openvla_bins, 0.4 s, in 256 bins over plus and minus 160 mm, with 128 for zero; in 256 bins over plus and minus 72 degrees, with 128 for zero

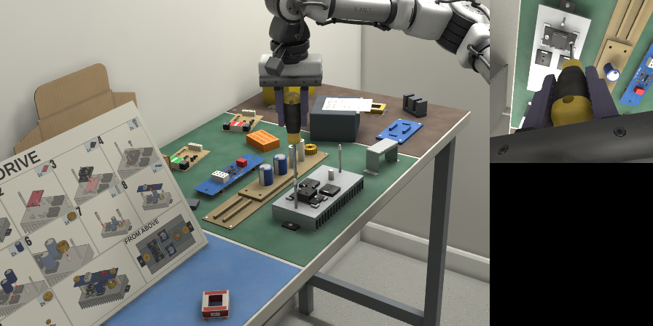R 90 -83 1223, 7 89 46, -99 -1 17, 31. Base. Camera 697, -7 -89 -46

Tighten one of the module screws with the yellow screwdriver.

130 127 128 123 60 93 51 128 128 128
